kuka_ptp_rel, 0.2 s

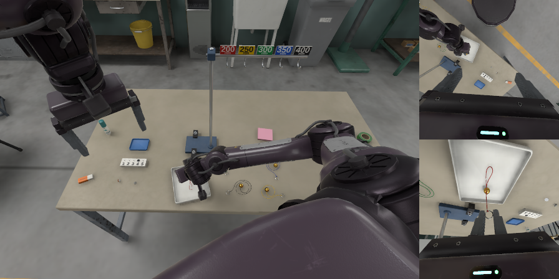R joints 34 49 -75 101 -19 -54 99, 497 -188 112, 55 -5 -83, 9 100 0, 16. L joints 125 8 -101 91 -84 34 171, 443 -20 497, 0 0 -100, 0 100 0, 110. Torso joints 874. Camera 119 -44 818, 51 -34 -79, -55 -84 0

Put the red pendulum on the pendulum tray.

R: PTP_REL {A1 -1.45, A2 -2.76, A3 -1.95, A4 -5.56, A5 3.25, A6 2.54, A7 -2.15}
R: GRIP(0.3)
L: PTP_REL {A1 0.01, A2 0.00, A3 0.04, A4 0.06, A5 0.00, A6 -0.01, A7 0.07}
